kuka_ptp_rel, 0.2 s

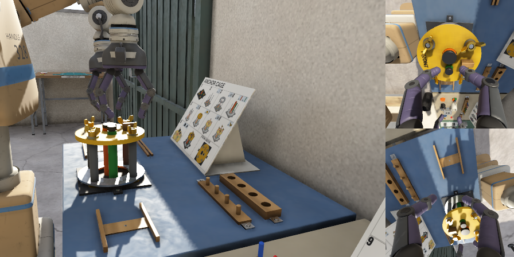R joints 131 25 -116 128 -62 24 31, 304 -194 233, 0 -1 -100, -94 34 -1, 51, tips 0 -34 146, 0 33 147. L joints 119 5 -105 113 -56 16 24, 302 20 212, 1 -19 -98, 100 4 0, 37, tips 0 27 146, 0 -27 147. Torso joints 547. Base. Camera 163 -864 367, 40 88 -24, 91 -41 3

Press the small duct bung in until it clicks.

R: PTP_REL {A1 -2.51, A2 -9.61, A3 2.86, A4 -5.10, A5 1.84, A6 0.09, A7 0.01}
R: GRIP(51.7)
L: PTP_REL {A1 2.54, A2 7.31, A3 -1.75, A4 6.94, A5 -1.39, A6 0.23, A7 3.26}
L: GRIP(36.7)
